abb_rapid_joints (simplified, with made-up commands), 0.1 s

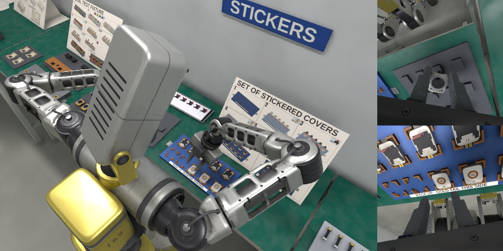R joints 107 24 -119 112 -56 54 -105, 304 -19 66, -34 26 -91, -15 -96 -22, 36. L joints 92 97 -100 128 -83 77 -6, 290 336 68, 1 -24 -97, 58 79 -19, 29. Torso joints 372. Base. Camera -105 -349 899, 49 42 -76, 65 -76 0
T_ROB_R: MoveAbsJ [106.9,24.2,-119.0,112.0,-56.0,54.4,-105.1], v10, fine, tool0;
T_ROB_R: g_MoveTo 35.9;
T_ROB_L: MoveAbsJ [92.1,96.7,-99.6,128.1,-82.8,76.7,-5.5], v10, fine, tool0;
T_ROB_L: g_MoveTo 28.9;
Set_torso [371.7];
Set_base [0.0,0.0,0.0];

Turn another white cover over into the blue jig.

T_ROB_R: MoveAbsJ [105.9,30.4,-117.3,114.7,-54.6,51.5,-106.2], v300, fine, tool0;
T_ROB_R: g_MoveTo 38.9;
T_ROB_L: MoveAbsJ [92.8,96.4,-98.7,127.3,-76.1,75.1,-14.4], v150, fine, tool0;
T_ROB_L: g_MoveTo 26.9;
Set_base [0.0,0.1,0.0];
